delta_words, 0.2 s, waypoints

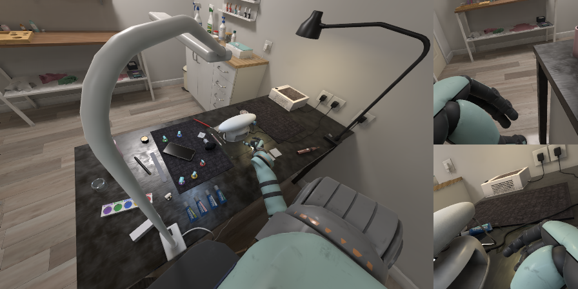R 233 533 528, -48 44 76, 85 0 53, 37, tips 13 6 104, 13 73 105, 5 37 63. L -458 462 -24, 37 82 44, 76 0 -64, 17, tips 13 -24 104, 20 -54 105, 6 -54 106. Base. Head -40 41. Camera 579, 8 74 67, 99 -11 0

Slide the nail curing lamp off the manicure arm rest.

R left 10 down 7 away 14 close 1t500501501i500500500m500499499 L right 0 open 1t500500500m500499499 B500500500 E501500
